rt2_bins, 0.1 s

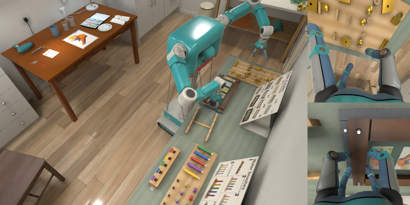R 347 -184 32, 1 -1 -100, 58 81 0, 43, tips 0 -28 122, 29 0 122, 0 28 122, -28 0 122. L 359 391 160, 0 0 -100, -29 -96 0, 45, tips 0 29 123, 96 0 109, 0 -29 123, -96 0 108. Base. Camera 738 -1179 1246, -46 44 -77, 73 69 -4

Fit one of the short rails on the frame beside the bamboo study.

0 128 128 128 128 128 128 174 128 111 135 153 128 140 126 153 140 104 127 140 128 128 128 128 128 128 163 128 128 128 128 128 128 128 128 128 128 128 128 128 128 128
